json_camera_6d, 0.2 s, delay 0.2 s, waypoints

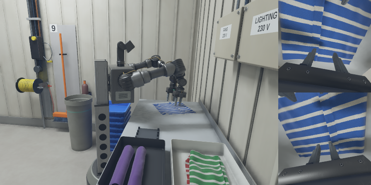R 343 107 1588, -13 96 23, 97 8 24, 28. L 305 73 1720, -13 97 22, -97 -7 -24, 55. Base. Camera 558, 1 -97 -25
{"right": {"position": [0.343, 0.107, 1.588], "rotation": [-0.212, -0.254, 0.944, 0.968, 0.077, 0.238], "gripper": 0.028}, "left": {"position": [0.305, 0.073, 1.720], "rotation": [0.218, 0.249, -0.944, -0.967, -0.074, -0.243], "gripper": 0.055}, "base": [0.000, 0.000, 0.000]}

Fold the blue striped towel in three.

{"right": {"position": [0.401, 0.120, 1.605], "rotation": [-0.212, -0.252, 0.944, 0.970, 0.060, 0.234], "gripper": 0.013}, "left": {"position": [0.362, 0.087, 1.737], "rotation": [0.219, 0.250, -0.943, -0.972, -0.032, -0.234], "gripper": 0.011}, "base": [0.000, 0.000, 0.001]}
